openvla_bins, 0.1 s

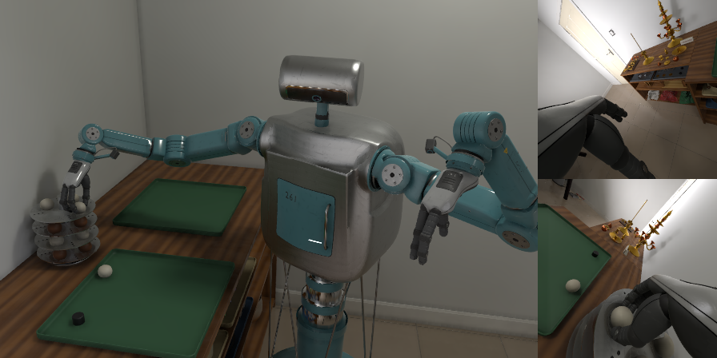R -584 82 1497, -3 93 38, -35 34 -87, 35, tips 15 21 124, 21 71 125, 4 71 125. L 297 116 889, -2 92 38, 65 -28 71, 96, tips 15 12 123, 21 -106 124, 4 -106 125. Base. Camera 841, 2 -92 -38

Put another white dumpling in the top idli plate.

129 123 124 128 128 128 113 128 126 128 128 130 128 128 131 128 128 128 128 128 128 128 255 128 128 128 128 128 128 128 128 128 128 128 128
